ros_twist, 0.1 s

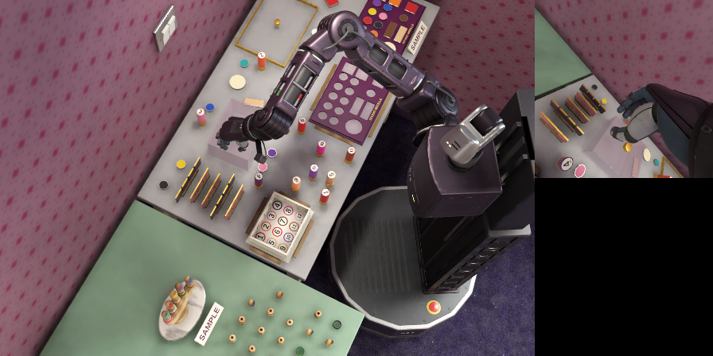R 567 -118 219, 0 0 -100, 95 -32 0, 24, tips 13 21 105, 20 58 106, 5 57 105, -8 34 55, -18 33 50. Base. Camera 540 567 1801, -3 -35 -94, -100 5 2

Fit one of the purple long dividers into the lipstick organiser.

twist: {linear: {x: 0.064, y: 0.115, z: -0.178}, angular: {x: -0.01, y: 0.03, z: -0.40}}
gripper: {position: 0.019}
thumb: {thumb_x: 0.000, thumb_y: -0.009, thumb_z: -0.004}
index: {index_x: 0.000, index_y: 0.000, index_z: 0.000}
middle: {middle_x: 0.000, middle_y: -0.016, middle_z: -0.004}
ring: {ring_x: 0.000, ring_y: 0.000, ring_z: 0.000}
little: {little_x: 0.000, little_y: 0.000, little_z: 0.000}
cmd_vel: {linear: {x: 0.000, y: 0.000}, angular: {z: 0.00}}
